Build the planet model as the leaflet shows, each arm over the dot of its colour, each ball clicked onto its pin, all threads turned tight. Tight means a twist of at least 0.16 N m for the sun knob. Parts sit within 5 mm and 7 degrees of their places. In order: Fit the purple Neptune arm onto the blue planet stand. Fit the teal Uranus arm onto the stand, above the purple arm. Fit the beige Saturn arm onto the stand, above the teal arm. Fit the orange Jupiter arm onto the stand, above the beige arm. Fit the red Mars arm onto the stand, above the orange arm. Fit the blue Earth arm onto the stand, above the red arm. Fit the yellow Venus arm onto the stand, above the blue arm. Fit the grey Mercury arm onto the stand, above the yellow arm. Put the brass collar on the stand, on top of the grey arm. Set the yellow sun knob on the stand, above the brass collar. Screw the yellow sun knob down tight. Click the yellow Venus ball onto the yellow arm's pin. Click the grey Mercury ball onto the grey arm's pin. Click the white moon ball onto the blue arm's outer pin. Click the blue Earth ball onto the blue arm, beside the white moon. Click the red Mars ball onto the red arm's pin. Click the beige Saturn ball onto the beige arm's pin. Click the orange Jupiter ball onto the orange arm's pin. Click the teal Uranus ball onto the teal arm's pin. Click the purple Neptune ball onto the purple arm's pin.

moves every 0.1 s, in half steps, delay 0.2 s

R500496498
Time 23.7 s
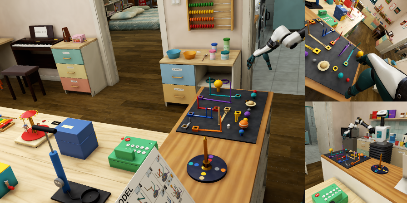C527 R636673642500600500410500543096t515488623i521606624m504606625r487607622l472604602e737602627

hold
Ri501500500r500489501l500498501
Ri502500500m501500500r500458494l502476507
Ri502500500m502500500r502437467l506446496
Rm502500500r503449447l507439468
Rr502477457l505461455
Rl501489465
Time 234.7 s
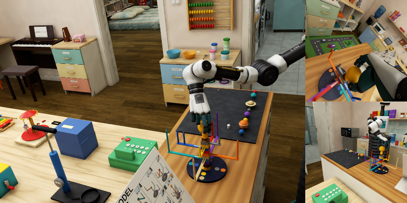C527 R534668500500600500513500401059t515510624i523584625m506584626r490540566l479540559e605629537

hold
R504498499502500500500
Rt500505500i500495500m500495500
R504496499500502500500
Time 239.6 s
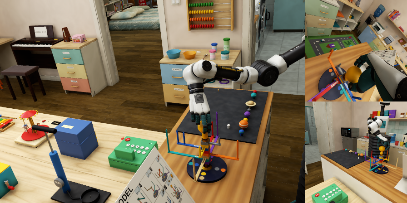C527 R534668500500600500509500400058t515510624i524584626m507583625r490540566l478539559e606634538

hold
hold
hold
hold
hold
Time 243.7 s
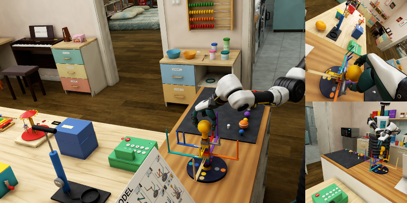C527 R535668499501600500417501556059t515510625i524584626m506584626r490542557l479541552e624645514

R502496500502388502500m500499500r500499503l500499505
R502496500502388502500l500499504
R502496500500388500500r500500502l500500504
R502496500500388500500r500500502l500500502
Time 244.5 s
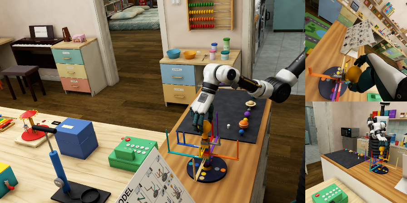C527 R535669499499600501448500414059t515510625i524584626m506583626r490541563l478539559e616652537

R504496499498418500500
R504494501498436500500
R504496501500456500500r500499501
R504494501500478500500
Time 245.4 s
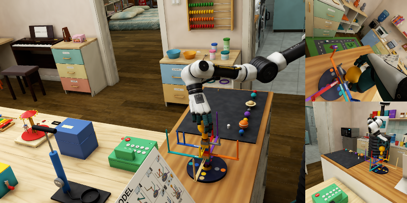C527 R535668500500600499515499401059t515510625i524584626m506583626r490540566l478539559e605629537

R504496499500518500500t500505500i500495500m500495500
R504496499502534500500t500499500i499500500m500499500
R504498499500554500500t501505500i500498500m500497499
R504498499500570500500t501513498i499495499m500494498r500500498l501500498
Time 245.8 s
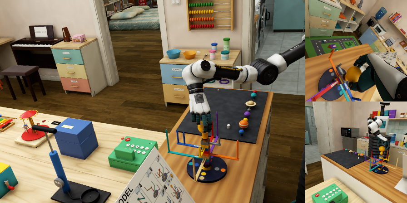C527 R535668500500600500506500400051t514513625i524580626m506579626r490540566l478539559e606632538

R506498499500580500500t502522496i499490498m500490497r500500497
R507496497500592500500t502519497i499492499r500500497l501501497
R505496497500604500500i500491499m500489498r500500497
R505496497500610500500t503514498i500493499m500491498r500500497l501500498
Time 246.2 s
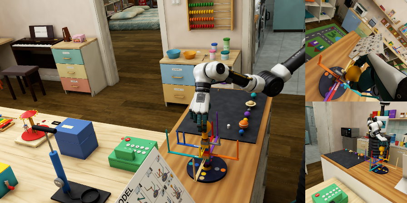C527 R535669500500600500458500409047t513516624i523577625m506578625r490540564l479539557e613648539

R505496497502612500500t503511499i500495500m500492499r500500497l500500498
R505496497502612500500t503508500i499496500m500494499r500500497l500500498
R505498497502612500500t503506500i499497500l500500498
R505498497502612498500t503504500i499497500m500495499r500501498l500501498
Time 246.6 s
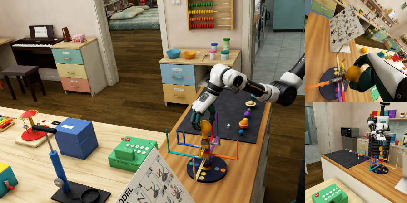C527 R535668500500600499407500464047t513516624i524578625m506578625r490540560l479540554e624657529

R505498497502610498500t502503500i500498500r499502499l500501499
R505498497502608498500t501502500m500496500r499502501l500500501
R505498497502604500500r500501502l500499502
R505498497502590500500m500495499r500500502
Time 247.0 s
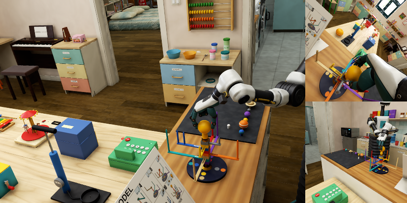C527 R535668500500600499408500540048t515515625i524578626m507578626r490541558l479541553e627652518

R507498497502570498500t501504500
R507496497502538498500l501500501
hold
R507496497500502498500
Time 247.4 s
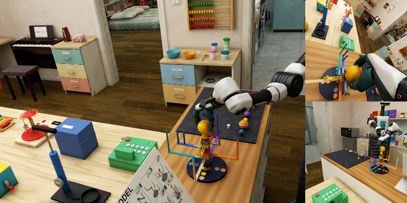C527 R535668500499600500446499584048t515515625i524578626m507578626r490541560l478540555e620636513

hold
hold
R505498497t500501500i500499500m500498500
R505498497500496498500t500499500i500501500m500501500
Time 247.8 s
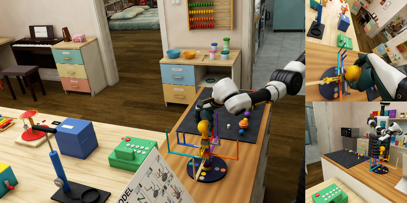C527 R535668500500600500447500585048t515515625i524579626m507578626r490541561l479540555e620635512

R505498497500486498500t500497500i500502500m500502500
R505498497500472500500t500495500i500504500m500504500
R504498499500450500500t500495500i500504500m500504500
R502496498500426500500
R502496500500410500500
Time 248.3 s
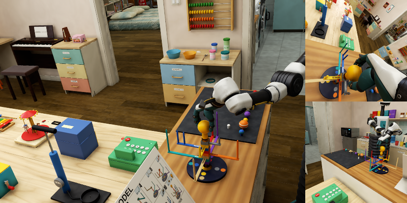C527 R535669499500600500436500577056t515512625i524582626m506583626r490541561l479540555e623641513

R504496503500400502500r500500502l500500501
R504496503500394502500l500500502
R502496500502390502500r500500502l500499503
R502496498502388500500t500501500i500499500r500500502
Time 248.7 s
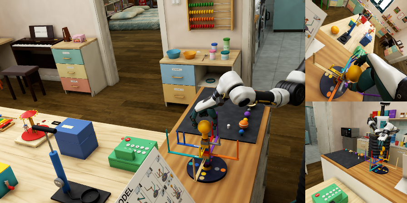C527 R535669499500600500405501533060t515509625i524584626m507584626r490541561l479540555e627652518

R502496498500388500500m500499500r500500502l500500502
R502496498500388500500r500500502l500500502
R502496500498388500500
R504496501498390500500r500499501
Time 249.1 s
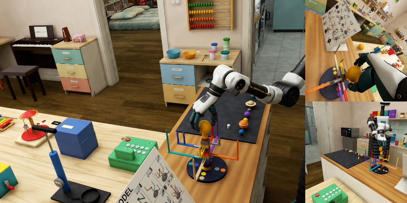C527 R535669500500600501410500457059t515510625i524584626m507584626r490541564l479539558e624657528

R504494501498394498500r500499501
R504494499500400498500
R502494498498418500500
R504496499498436500500
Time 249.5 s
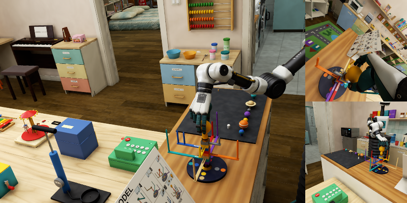C527 R535669500499600500465500406058t515510625i524583626m507583626r490541566l478539560e613648538

R504496501500456500500
R506494501500476500500
hold
hold
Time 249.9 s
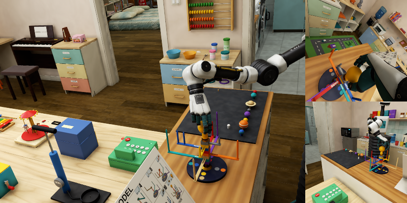C527 R535669499500600500512500401058t515510625i524583626m507583626r490540566l478539560e606631538

hold
R502496498500504500500t500503500i500496500m500494500
R502496498500508500500
R504496499500518500500t500503499i500496499m500495499
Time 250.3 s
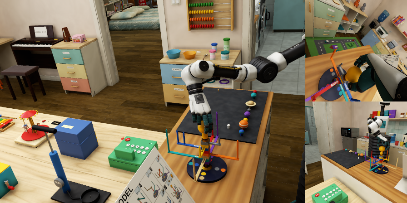C527 R535669500500600499515499401058t515510625i524583626m507583626r490540566l478539560e605630537

R504496499500534500500t500504499i500497499
R506498499500554500500t500503499m500497499
R506498499500568500500t501511499i499495500m500493499r500500498l501500498
R506498499500580500500t502519498i499491500m499490498r500500497
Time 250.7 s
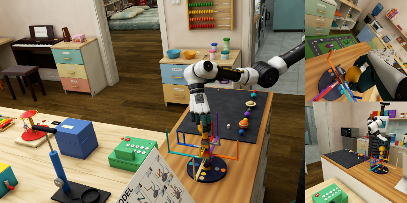C527 R534669500500600500492499400050t514513624i524578625m507578625r490540566l478539560e609640539

R505498497502594500500m499490498l501500497
R505498497500606500500i499491499m500488498r500500497l501500497
R505498497500612500500t503513499i499493499m500490499r500500497
R504498499500612498500t503509499i500495499m500492498r500500497l501500498
